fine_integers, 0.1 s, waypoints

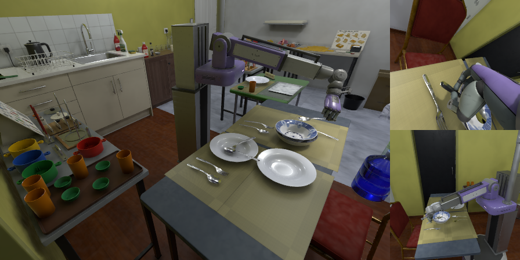R 674 -59 87, -19 -1 -98, 27 -96 -4, 0, tips 18 37 104, 20 56 104, 6 34 78, -9 29 72, -17 31 63. Base. Camera 482 -1178 609, -41 74 -53, 88 47 -3
67429,-5939,8698,-30785,-4385,2967,0,1826,3688,10426,1993,5625,10386,637,3377,7821,-859,2923,7166,-1747,3090,6347,0,0,0

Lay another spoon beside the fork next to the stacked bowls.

69872,-2898,5834,-30781,-483,3287,0,1838,4022,10183,2044,5181,10143,633,3373,7805,-878,2933,7132,-1677,3109,6390,-17,36,6
